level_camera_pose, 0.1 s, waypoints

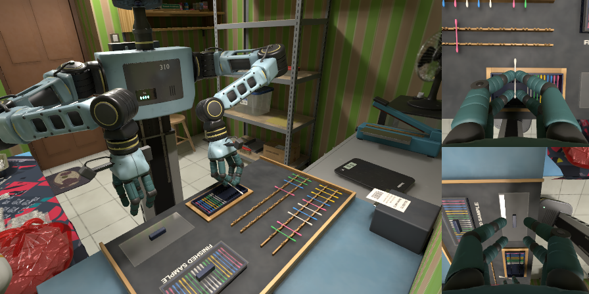R -206 347 455, 0 100 0, -68 0 73, 26, tips 19 -21 131, 19 21 131, -19 21 131, -19 -21 131. L 13 412 627, 24 94 -26, -73 0 -69, 0, tips 19 6 130, 19 -7 130, -19 -9 131, -19 8 131. Base. Camera 492, -2 43 90, 100 4 0
R448587364500600500432500573026t500500500i500500500m500500500r500500500 L503603407524594474427500431000t500500500i500500500m500500500r500500500 B500500500

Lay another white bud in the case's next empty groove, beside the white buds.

R448587364500600501432500573026 L495605409522595476427500431000t500497499i500504499m500505498r500495498
